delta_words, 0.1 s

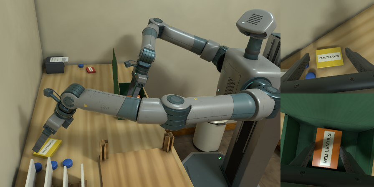R -11 666 1063, -28 96 -5, -19 0 98, 79. L -331 646 708, -52 85 11, 21 0 98, 116. Base. Camera 711, 3 51 86, 100 -7 0

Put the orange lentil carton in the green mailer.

R right 1 down 23 tipaway 0 open 15 L right 0 tipaway 0 B500500500
